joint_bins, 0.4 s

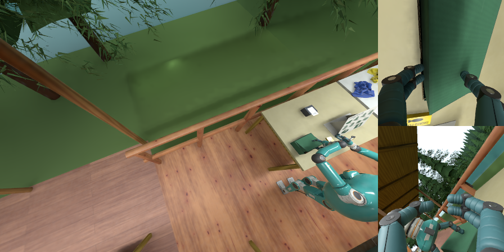R joints 17 62 -19 123 -110 -20 -49, 500 -198 240, 75 57 34, 56 -26 -79, 22, tips 0 -21 130, 12 19 131, -12 19 130. L joints 103 31 -76 96 -106 88 95, 485 -32 110, 25 2 -97, 96 12 25, 72, tips 0 48 149, 12 -41 149, -12 -41 149. Torso joints 446. Base. Camera 569 1366 1616, 38 -6 -92, -31 -95 -7

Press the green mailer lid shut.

134 107 135 122 150 115 145 45 128 128 128 128 128 128 128 128 128 126 126 136 112 151 133 112 152 128 123 126 128 124 127 128 124 127 128 128 128 128
